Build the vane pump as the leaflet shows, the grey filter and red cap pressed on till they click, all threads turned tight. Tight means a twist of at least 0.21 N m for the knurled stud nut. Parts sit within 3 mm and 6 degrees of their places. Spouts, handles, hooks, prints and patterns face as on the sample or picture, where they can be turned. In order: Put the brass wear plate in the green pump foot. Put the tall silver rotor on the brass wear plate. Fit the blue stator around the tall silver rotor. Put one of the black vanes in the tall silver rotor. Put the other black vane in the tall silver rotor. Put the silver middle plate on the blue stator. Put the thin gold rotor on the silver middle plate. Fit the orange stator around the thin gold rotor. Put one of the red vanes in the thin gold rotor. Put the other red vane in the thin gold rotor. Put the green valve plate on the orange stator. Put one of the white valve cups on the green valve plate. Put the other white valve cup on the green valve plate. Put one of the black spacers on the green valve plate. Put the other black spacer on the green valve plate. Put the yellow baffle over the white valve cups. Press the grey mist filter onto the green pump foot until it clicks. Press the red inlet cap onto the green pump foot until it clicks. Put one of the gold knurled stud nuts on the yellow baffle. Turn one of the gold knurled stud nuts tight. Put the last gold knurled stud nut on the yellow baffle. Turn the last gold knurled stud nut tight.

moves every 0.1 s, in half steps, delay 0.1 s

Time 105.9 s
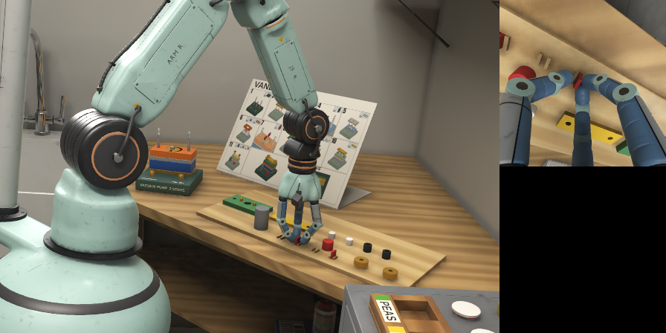C517 R533627544500600500422500563008t500480647i507503648m493503648e490493520

Rt500506500
Rt500506500
Rt500503498i493496496m507496496
Rt500508495i486492492m514492491
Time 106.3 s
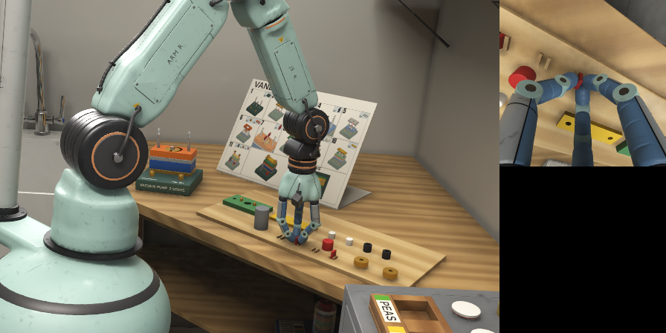C517 R533627544500600500422500563004t500486648i507504648m493504648e490493520

Rt500513492i479488486m521488486
Rt500514492i479488485m521488485
R500496500
R498478501i480489486
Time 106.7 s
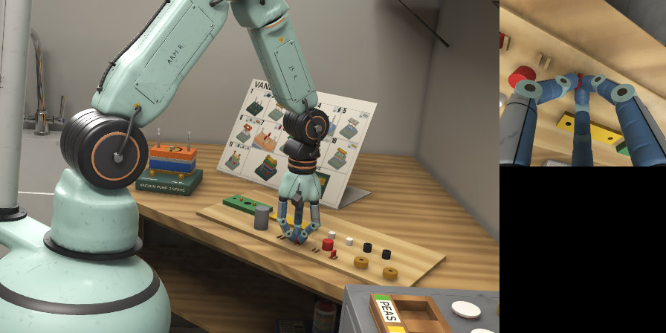C517 R533628544500600500422500563001t500486646i505502647m494502647e490493520

R494456506
R476442526500496500500
R457436546501492502500
R438444569499488503500
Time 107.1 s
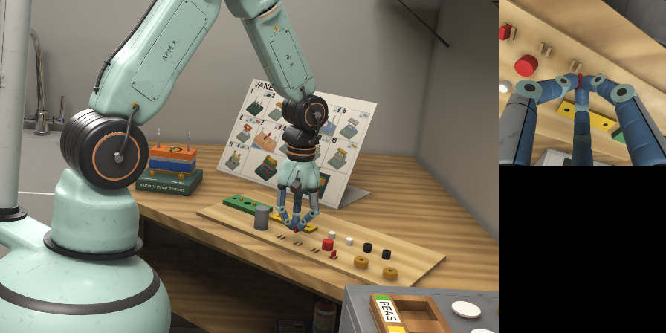C517 R531619546500600500422500562001t500486646i505502647m494502647e484489518

R427456581499486503500
R421466587501486502500
R418472589501486502500
R417476592501484504500
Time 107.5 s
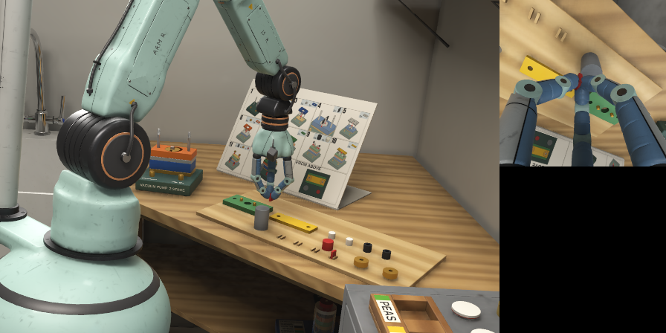C517 R516609562500600500416500554001t500486646i505502647m494502647e473484519

R417482592501484504500
R416486593502484503500
R416488593502486503500
R414488594502486503500
